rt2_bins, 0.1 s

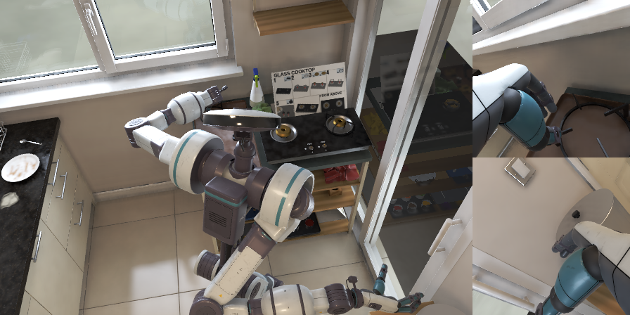R 83 -616 250, 95 -27 -17, -29 -95 -12, 119, tips 21 -14 152, 30 130 154, 6 130 155. L 671 643 110, 17 12 -98, -10 -99 -14, 28, tips 21 -34 153, 30 -82 155, 6 -83 155. Base. Camera -701 -526 1660, 54 39 -74, 51 -86 -8

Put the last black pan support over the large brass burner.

0 128 128 128 128 128 128 0 128 128 128 128 128 128 128 128 128 128 127 127 126 130 129 194 128 128 128 128 128 128 128 128 128 128 128 128
